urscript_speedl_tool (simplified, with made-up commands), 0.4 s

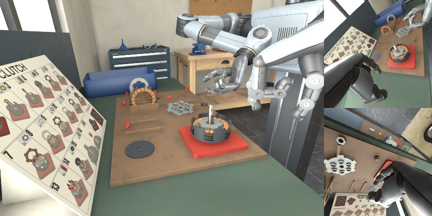R 148 171 601, -98 15 -9, 17 88 -44, 5, tips 25 27 124, 25 62 124, 6 35 76, -12 33 68. L 181 124 281, 0 100 0, 82 0 -57, 28, tips 17 -16 123, 26 -77 125, 6 -44 75, -13 -40 67. Base. Camera 310, -2 38 92, 100 6 0

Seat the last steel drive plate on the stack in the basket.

right: speedl(in_tool([0.124, -0.130, 0.238, -0.39, 0.47, 0.87]), a=5)
right: rq_move(242)
right: set_thumb([0.000, 0.000, 0.000])
right: set_index([0.000, 0.000, 0.000])
right: set_middle([0.000, 0.000, 0.000])
right: set_ring([0.000, 0.000, 0.000])
left: speedl(in_tool([0.000, 0.000, 0.000, 0.00, 0.00, 0.00]), a=5)
left: rq_move(180)
left: set_thumb([0.000, 0.000, 0.000])
left: set_index([0.000, 0.000, 0.000])
left: set_middle([0.000, 0.000, 0.000])
left: set_ring([0.000, 0.000, 0.000])
set_base([0.000, 0.000, 0.000])
